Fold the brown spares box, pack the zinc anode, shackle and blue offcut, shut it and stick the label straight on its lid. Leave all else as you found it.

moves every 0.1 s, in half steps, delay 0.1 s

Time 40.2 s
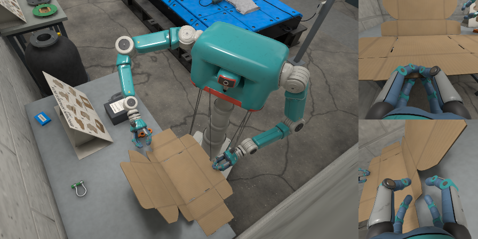C553 R462750399536554424438575524042t500472623i528500623m500528624r472500623e435682501 L553771381414524455452432555000t500505622i507500622m500492622r492500623e662747439

R511556527516494502500 Lt501476481m502536463
R507530515 Lt501476481m502536463
Lt501476481m502536463
R500498500 Lt501476481m502536463
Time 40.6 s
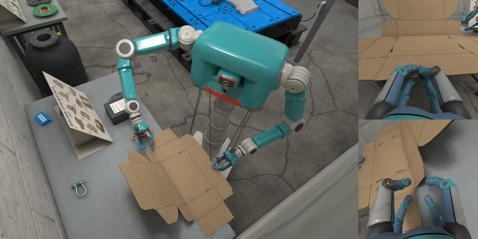C553 R464761404538561430437572529042t500472623i528500623m500528624r472500623e436685499 L553771381414524455452432555000t500505622i507500622m500492622r492500623e662747439

Lt501476481m502536463
R500500498502502498500 Lt501476481m502536463
R497508494510514485500 Lt501476481m502536463
R497514486517526472500 Lt501476481m502536463
R511512469512520479500 Lt501476481m502536463
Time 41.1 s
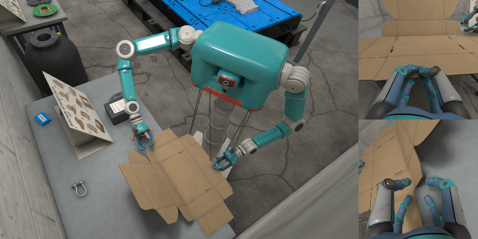C553 R463762403538561431445575537042t500472623i528500623m500528624r472500623e436685498 L553771381414524455452432555000t500505622i507500622m500492622r492500623e662747439

R525504454 Lt501476481m502536463
R528500459 Lt501476481m502536463
R527494474499502506500 Lt501476481m502536463
R536486500498504520500 Lt501476481m502536463
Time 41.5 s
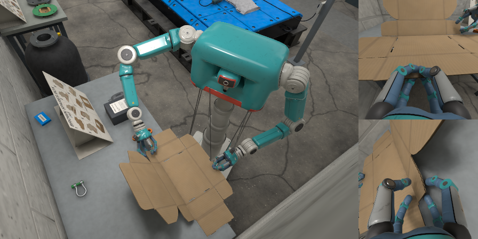C553 R469763394536562430452576543042t500472623i528500623m500528624r472500623e439686488 L553771381414524455452432555000t500505622i507500622m500492622r492500623e662747439

R548478519499508532500e504426462 Lt501476481m502536463
R556476520507522533500i499500500e526406422 Lt501476481m502536463
R557482510517538530500e555406387 Lt501476481m502536463e500500498
R553486495524550526500e581424375 Lt501476481m502536463
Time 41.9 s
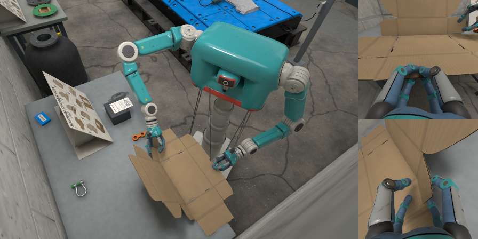C553 R478760397514569429443565551043t500472623i530500623m500528624r472500623e441673478 L553771381414524455452432555000t500505622i507500622m500492622r492500623e663747439

R552490485526554521500i497500500m500500499e600444377 Lt501476481m502536463
R551494473527556515500e611462388 Lt501476481m502536463r537501464
R550498461525554510500 Lt501476481m502536463
R553504449520550504500 Lt501476481m502536463
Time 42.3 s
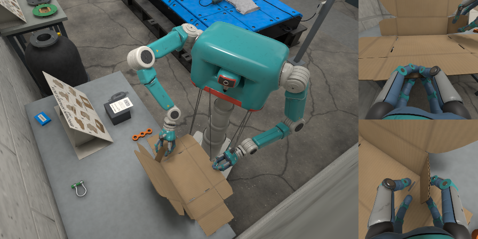C553 R489758392475581448467543584042t500472623i529500624m500528623r472500623e467659448 L553771381414524455452432555000t500505622i507500622m500492622r492500623e662747439

R552510445514544499500 Lt501476481m502536463
R543514446508530499500i497500499 Lt501476481m502536463
R527516454502516498500 Lt501476481m502536463
R506496480 Lt501476481i461500452m503536463
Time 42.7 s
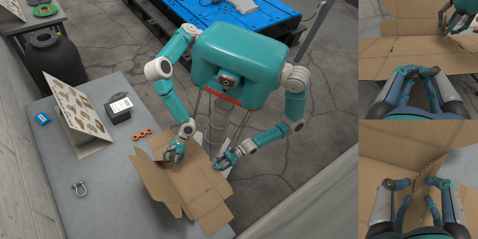C553 R497761381464585461488537592043t500472623i527500623m500528623r472500623e482665439 L553771381414524455452432555000t500505622i507500622m500492622r492500623e662747439

R487476509500502500500r501500500 Lt501476481m503536463
R480468518502504498500t500505499i493500498m500493498r507500498 Lt501476481m503536463
R478474518502508496500t500511496i486500495m500485495r516500494 Lt501476481m503536463r537501464
R471482511507520491500t500517493i478500490m500477490r523500489 Lt501476481m503536463r537501464
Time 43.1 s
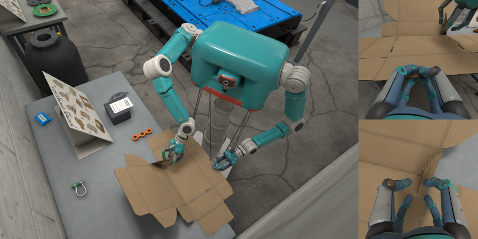C553 R494757383464586463491537593037t500474623i523500622m500525622r475500622e480661441 L553771381414524455452432555000t500505622i507500622m500492622r492500623e662747439

R463488508511530487500t500497501i506500502m500504502r495500502 Lt501476481m503536463r537501464
R461492506513534485500i514500505r488500505 Lt502476481m503536463r537501464
R463494504512530485500t500495505i512500506m500507506r489500506 Lt502476481m503536463r537501464
R480496504507518491500i504500502r496500502 Lt502476481m503536463r537501464
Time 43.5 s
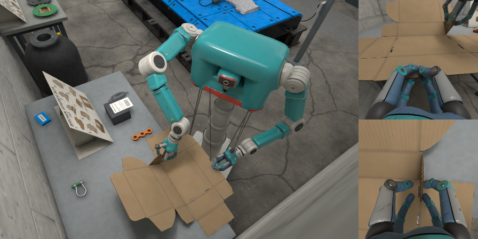C553 R487755386466592478515529595033t500476622i523500622m500522622r477500622e474660444 L553771381414524455452432555000t500505622i507500622m500492622r492500623e662747439

R494496501t500504500 Lt502476481m503536463r537501464
Rt500506500m500495500 Lt502476481m503536463r537501464
Rt500506500m500494500 Lt502476481m503536463r537501464
Rt500505500m500494500 Lt502476481m503536463r537501464
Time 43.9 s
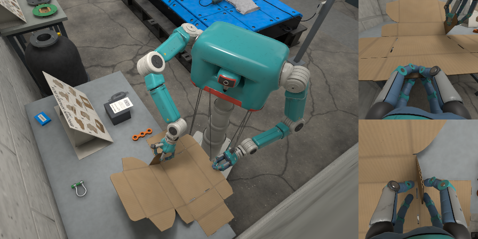C553 R485755386468593481521526594024t500481623i525500623m500519624r476500623e472661445 L553771381414524455452432555000t500505622i507500622m500492622r492500623e662747439

Rt500506500m500494500 Lt502476481m503536463r537501464
Rt500506500m500493500 Lt502476481m503536463r537501464
Rt500506500m500493499 Lt502476481m503536463r537501464
Rt500506500m500493499 Lt502476481m503536463r537501464
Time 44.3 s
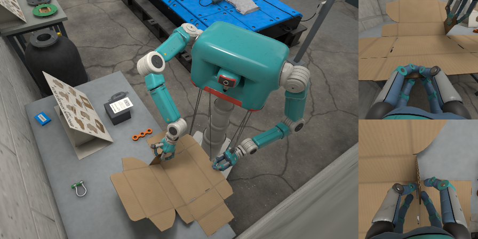C553 R485755386468593481521526594010t500489624i525500623m500512624r476500623e472661445 L553771381414524455452432555000t500505622i507500622m500492622r492500623e662747439

Rt500506500m500497499 Lt502476481m503536463r537501464
Rt500507496i490500496m500489494r510500496 Lt502476481m503536463r537501464
Rt500518487i473500486m500472480r527500486 Lt502476481m503536463r537501464
Rt500526476i462500472m500461463r538500472 Lt502476481m503536463r537501464
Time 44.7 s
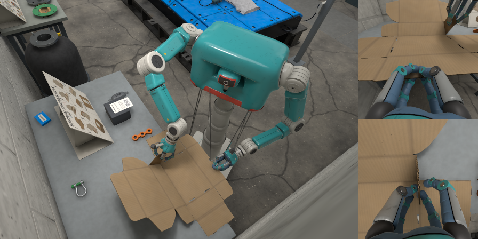C553 R485755386468593481521526594005t500492624i520500622m500511624r480500622e472661445 L553771381414524455452432555000t500505622i507500622m500492622r492500623e662747439

Rt500527475i467500473m500461459r533500473 Lt502476481m503536463r537501464
Ri475500480m500462460r523500481 Lt502476481m503536462r537501464
Rt500526478i475500481m500462461 Lt502476481m503536462r537501464
Lt502476482m503536463
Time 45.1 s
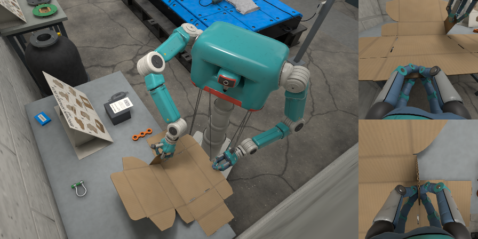C553 R485755386468593481521526594001t500494621i510500617m500508622r492500616e472661445 L553771381414524455452432555000t500505622i507500622m500492622r492500623e662747439

Lt502476482m503536463
R502498500 Lt502476481m503536463r537501464
R516504504498502504500 Lt502476481m503536463r537501465
R529510507495504506500 Lt502476481m503536463r536501465
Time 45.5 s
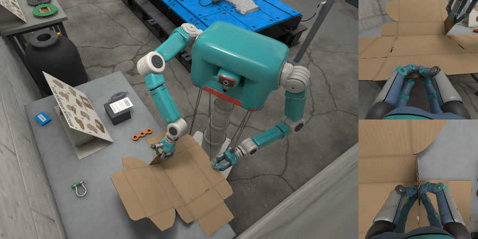C553 R485755386467593481521527594001t500494621i509500617m500508623r492500616e472661445 L553771381414524455452432555000t500505622i507500622m500492622r492500623e662747439

R535516509495504506500 Lt502476482m503536463r536501465
R535522511495506506500 Lt502476482m503536463r537501465
R535530513497508506500t500526477i475500479r524500479e536518481 Lt502476481i461501451m503536462r536501464
R533536513497506506500 Lt502476481m503536463r536501465
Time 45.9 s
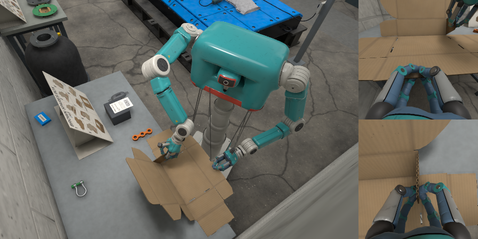C553 R491758388460589479523532592001t500494622i509500617m500508623r492500617e478663442 L553771381414524455452432555000t500505622i507500622m500492622r492500623e662747439

R525536510498506504500 Lt502476481m503536463r536501465
R517534508498504502500 Lt502476481m503536463r536501465
R510532505 Lt502476481m503536463r536501465
R504528502500500496500 Lt502476481m503536463r536501465
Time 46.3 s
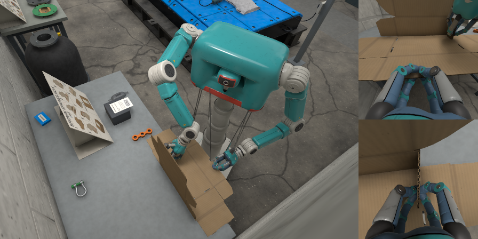C553 R496765390454586479525535590000t500494621i510500616m500507622r491500618e485668438 L553771381414524455452432555000t500505622i507500622m500492622r492500623e662747439

R500520500 Lt502476481m503536463r536501465
Lt502476481m503536463r536501465
Lt502476481m503536463r536501465
Lt502476481m503536463r536501465
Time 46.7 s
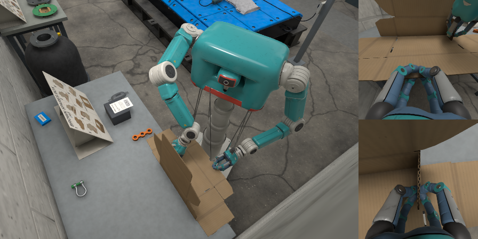C553 R496765390454586479526536590000t500494621i510500616m500507622r491500618e485668438 L553771381414524455452432555000t500505622i507500622m500492622r492500623e662747439

R500522500 Lt501481487i466501466m502530475r530501476
R500522500505500490500 Lt500493496i486500491m501512493r512500494
R500524500508498485500 Lt500501500i501500500m500499500r499500500
R500526500508498481500 Lt500502500i502500500m500498500r498500500
R500528500508498481500i475500482r525500478 L500498498502500496500t500503499i503500499m500497499r497500499
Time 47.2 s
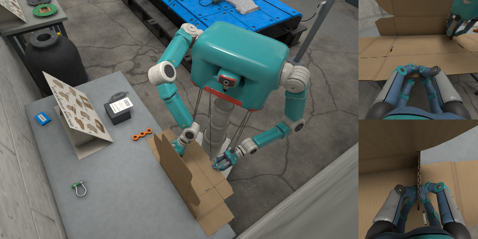C553 R496765389457588480527533590000t500494621i510500615m500507622r491500618e483668439 L554771381414525455452432555003t500507623i508500623m500490623r491500623e662747439

R500530500508500485500 Lt500503499i504500499m500497499r497500499
L498494498502498498500t500512500i511500500m500490500r490500499
L496492498502498496500i509500501m500488501r489500500
L494486497505498490500t500508501i507500501m500488501r490500500e497502492
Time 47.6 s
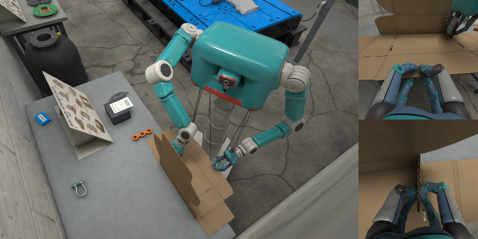C553 R495765389463592483530528591000t500494621i510500615m500507622r491500617e481669440 L554771381415527455450432553013t500512622i513500622m500485622r486500623e662747440

L484466498514496477500m500496500e482506482
L474448497522494464500m500502500r499500500e455512471
L464440497524494458500m500505500e424516454
L456442496524494458500m500507500r504500500
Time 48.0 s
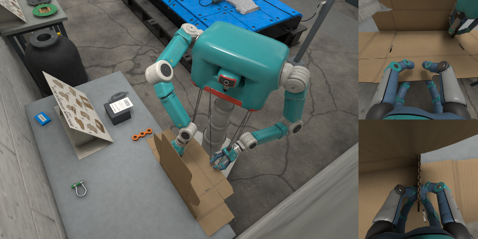C553 R495765389463591483530529591000t500494621i510500615m500507622r491500617e481669440 L551765382423545455437437545032t500520623i519500623m500475623r475500623e658748436

L449446491524494462500m500507499r505500500
L443454486521494468500m500508498r506500499
L437464482516496477500
L438474476509500489500m500508497r505500499
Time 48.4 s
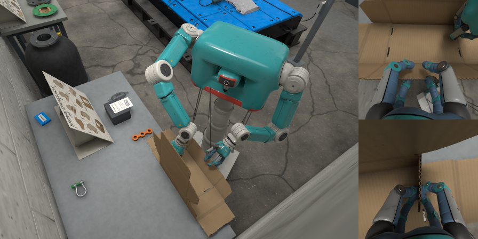C553 R495765389463592483530529591000t500494621i510500615m500507622r491500617e480669440 L543755380442572462419451532030t500520623i520500623m500477625r477500624e634749423

L439488470e439480462
L441502466500500500500r505500499e453480469
L449512469500500500500
L461516472m500501499r504500498
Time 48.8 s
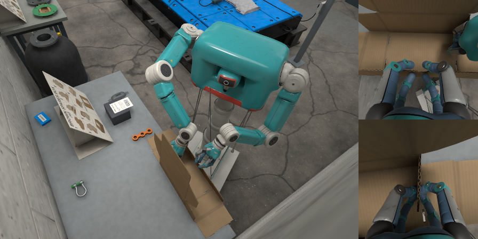C553 R495765389463592483530529591000t500494621i510500615m500507622r491500617e481669440 L531752375446577465416455530024t500520623i520500623m500483622r479500624e620745415

L492502479502500496500m500497501
L520482484507500491500m500496501
L534468483507500491500
L534458483505500492500m500497501r499500501
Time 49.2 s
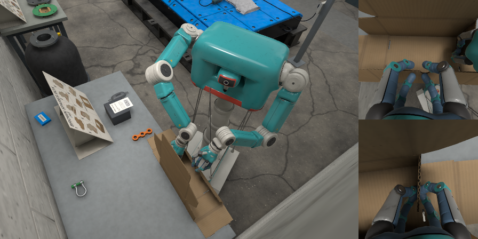C553 R495765389463592483530529591000t500494621i510500615m500507622r491500617e481669440 L529752372449579467414457529024t500520623i520500623m500483622r482500622e617743412

L532456485503500494500m500498501r498500501e505488472
L525460486502500496500
L515476491
hold
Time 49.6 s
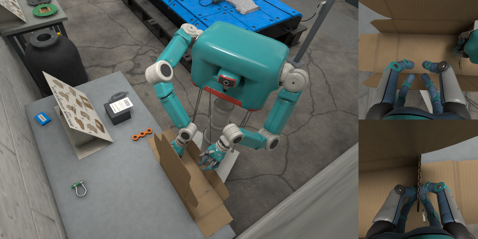C553 R495765389463592483530529591000t500494621i510500615m500507622r491500617e481669440 L537743369452582469413460527027t500520623i520500623m500480623r481500623e617741407

hold
hold
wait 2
L497502494
hold
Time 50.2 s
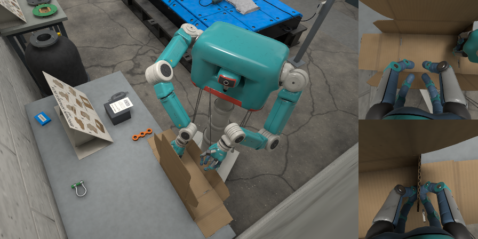C553 R495765389463592483530529591000t500494621i510500615m500507622r491500617e481669440 L537742369453582469413460527027t500520623i520500623m500480623r481500623e617741406

L496502496
hold
hold
L497498492i501500500r499500500
L491492467500498500500t500509500i509500500m500491500r490500500
